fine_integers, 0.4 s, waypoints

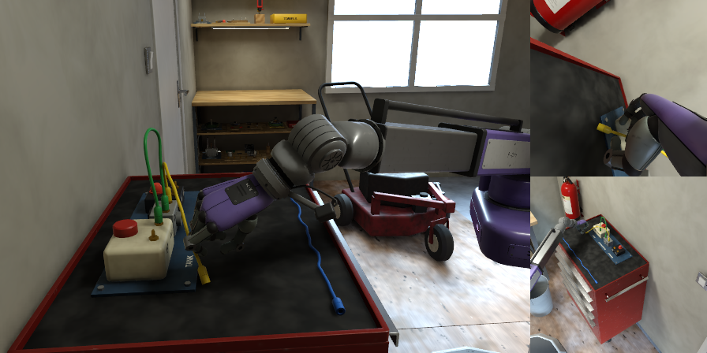R 603 687 46, 45 -16 -88, 58 80 15, 8, tips 18 29 104, 18 67 105, 7 36 86, -9 31 78, -18 32 70. Camera 334 1229 363, 30 -90 -31, -95 -32 -1
60250,68703,4590,8648,24993,-93,798,1807,2866,10437,1792,6709,10503,650,3620,8641,-857,3124,7811,-1842,3213,7039

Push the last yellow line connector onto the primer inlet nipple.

61717,69596,1298,8402,24846,-116,771,1794,2838,10444,1768,6736,10513,621,3563,8610,-861,3107,7754,-1808,3257,7012
